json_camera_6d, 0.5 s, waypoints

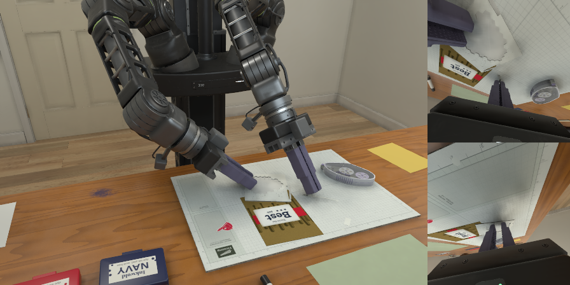R 72 79 703, 73 51 45, -22 -44 87, 16. L 200 89 667, 40 92 -6, 76 -29 58, 2. Camera 412, -1 -89 -45
{"right": {"position": [0.072, 0.079, 0.703], "rotation": [-0.643, 0.735, 0.215, -0.218, -0.445, 0.869], "gripper": 0.016}, "left": {"position": [0.200, 0.089, 0.667], "rotation": [-0.510, 0.276, 0.815, 0.763, -0.293, 0.576], "gripper": 0.002}}

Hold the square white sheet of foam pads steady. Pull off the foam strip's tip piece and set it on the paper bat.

{"right": {"position": [0.072, 0.079, 0.703], "rotation": [-0.652, 0.729, 0.208, -0.218, -0.443, 0.870], "gripper": 0.016}, "left": {"position": [0.209, 0.088, 0.664], "rotation": [-0.645, 0.341, 0.684, 0.575, -0.372, 0.728], "gripper": 0.000}}
